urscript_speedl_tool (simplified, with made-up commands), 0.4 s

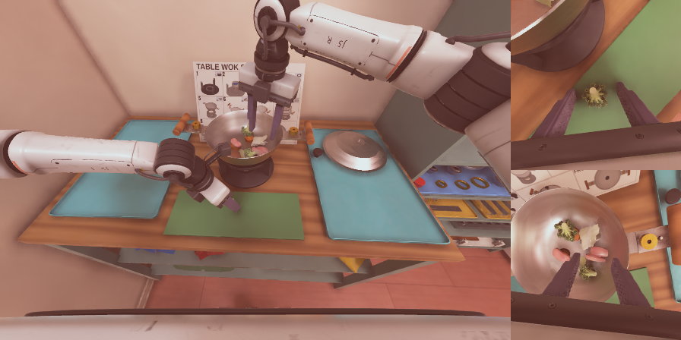R 21 307 408, -6 99 13, 89 11 -45, 57. L -89 469 272, 21 95 23, 74 0 -67, 74. Base. Head 0 50. Camera 494, 0 77 64, 100 0 0

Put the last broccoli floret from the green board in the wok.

right: speedl(in_tool([-0.006, 0.046, -0.050, -0.01, -0.01, -0.02]), a=5)
right: rq_move(142)
left: speedl(in_tool([0.000, 0.000, 0.000, 0.00, 0.00, 0.00]), a=5)
left: rq_move(188)
set_base([0.000, 0.000, 0.000])
set_head([0.00, 0.00])
